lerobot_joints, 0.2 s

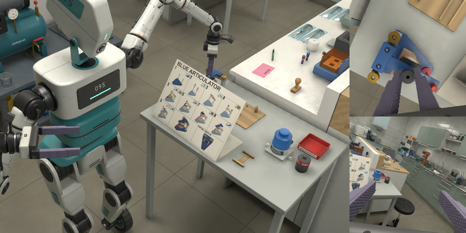R joints 5 39 54 136 -63 82 -28, 340 -254 1246, 59 80 -7, 79 -56 23, 128. L joints 16 132 -71 89 143 -54 165, 148 692 983, 0 0 -100, 61 -80 0, 26. Torso joints 390. Base. Camera 1234 -819 2218, -50 58 -64, 73 68 5
{"right_j1.pos": 4.8, "right_j2.pos": 38.9, "right_j3.pos": 54.1, "right_j4.pos": 136.2, "right_j5.pos": -63.0, "right_j6.pos": 81.9, "right_j7.pos": -28.1, "right_grip.pos": 100, "left_j1.pos": 15.9, "left_j2.pos": 132.2, "left_j3.pos": -71.5, "left_j4.pos": 89.3, "left_j5.pos": 143.3, "left_j6.pos": -54.5, "left_j7.pos": 164.8, "left_grip.pos": 20, "t1.pos": 389.6, "forward.pos": 0.0, "left.pos": 0.0, "turn_left.pos": 0.0}

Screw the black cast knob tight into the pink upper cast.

{"right_j1.pos": 4.8, "right_j2.pos": 38.9, "right_j3.pos": 54.1, "right_j4.pos": 136.2, "right_j5.pos": -63.0, "right_j6.pos": 81.9, "right_j7.pos": -28.1, "right_grip.pos": 100, "left_j1.pos": 16.2, "left_j2.pos": 131.8, "left_j3.pos": -72.3, "left_j4.pos": 89.6, "left_j5.pos": 143.0, "left_j6.pos": -53.1, "left_j7.pos": 164.8, "left_grip.pos": 0, "t1.pos": 389.6, "forward.pos": 0.1, "left.pos": 0.0, "turn_left.pos": 0.0}
